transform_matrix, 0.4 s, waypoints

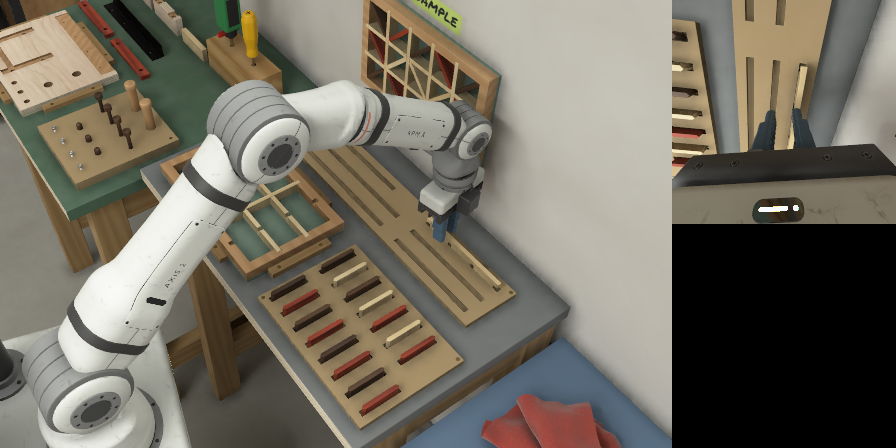R 666 155 50, -1 0 -100, 89 45 -1, 20. Camera 195 -602 1049, 23 62 -75, 94 -34 0
matrix: -0.448 0.894 -0.005 0.666 0.894 0.448 -0.001 0.155 0.001 -0.005 -1.000 0.050; gripper: 0.020

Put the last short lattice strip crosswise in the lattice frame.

matrix: -0.264 0.965 -0.003 0.691 0.965 0.264 -0.001 0.137 0.000 -0.003 -1.000 0.036
